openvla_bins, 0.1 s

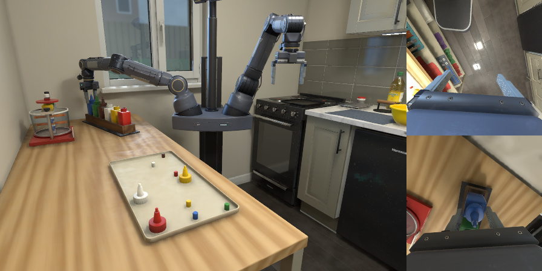R -717 -223 1593, 0 96 29, 41 -27 87, 54. L 360 -232 1060, 0 96 30, 100 0 0, 110. Base. Camera 395, 0 -96 -29

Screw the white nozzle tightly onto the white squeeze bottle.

128 123 127 128 128 128 125 128 128 128 128 128 128 255 128 128 128
